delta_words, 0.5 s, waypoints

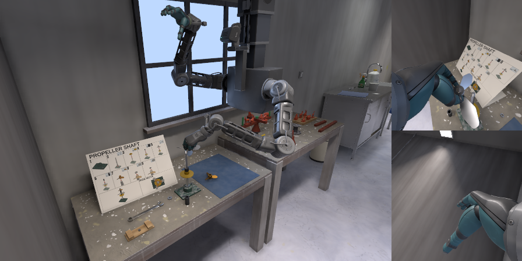R -95 -85 1048, -31 58 -76, -33 -81 -48, 96, tips 15 -12 123, 21 106 124, 4 106 125, -13 107 122. L -52 523 1046, -23 87 43, 88 0 47, 13, tips 14 -27 125, 16 -65 126, 7 -45 63, -10 -43 56. Base. Camera 851, -1 37 93, 100 3 0

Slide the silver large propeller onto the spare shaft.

R right 0 L left 23 down 8 away 39 tipnear 1 ccw 2 close 13t503484496i501515496m500500500r500500500 B500500500
